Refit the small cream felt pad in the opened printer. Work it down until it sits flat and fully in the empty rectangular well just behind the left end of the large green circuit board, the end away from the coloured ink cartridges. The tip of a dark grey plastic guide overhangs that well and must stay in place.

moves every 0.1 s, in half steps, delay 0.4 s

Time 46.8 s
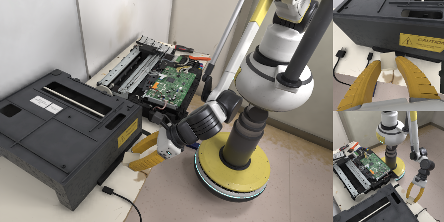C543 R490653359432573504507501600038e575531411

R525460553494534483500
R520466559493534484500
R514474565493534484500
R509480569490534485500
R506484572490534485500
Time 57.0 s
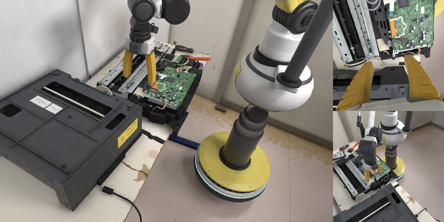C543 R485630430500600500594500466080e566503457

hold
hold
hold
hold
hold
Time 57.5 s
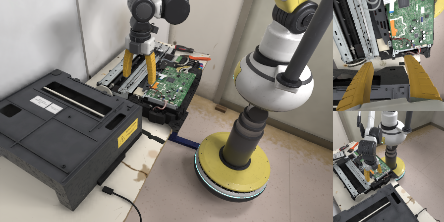C543 R485630430500600500594500466080e566503457

done
